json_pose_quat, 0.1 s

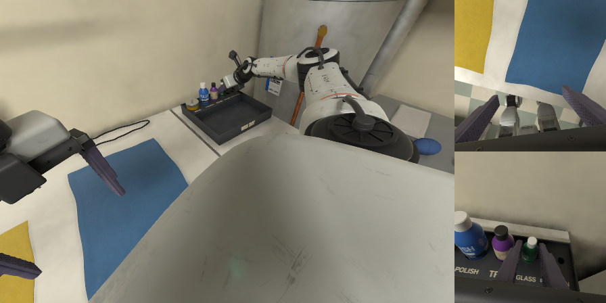R 518 -803 66, 70 -30 -65, -40 -92 0, 33. L 367 -64 201, 0 0 -100, 0 -100 0, 128. Base. Head -63 45. Camera 107 -72 476, 32 -62 -71, -89 -46 0
{"right": {"position": [0.518, -0.803, 0.066], "rotation": [0.085, 0.889, -0.183, 0.410], "gripper": 0.033}, "left": {"position": [0.367, -0.064, 0.201], "rotation": [0.000, 1.000, 0.001, 0.000], "gripper": 0.128}, "base": [0.000, 0.000, 0.000], "head": [-1.093, 0.792]}

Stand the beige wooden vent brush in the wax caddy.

{"right": {"position": [0.504, -0.796, 0.077], "rotation": [0.084, 0.889, -0.186, 0.409]}}
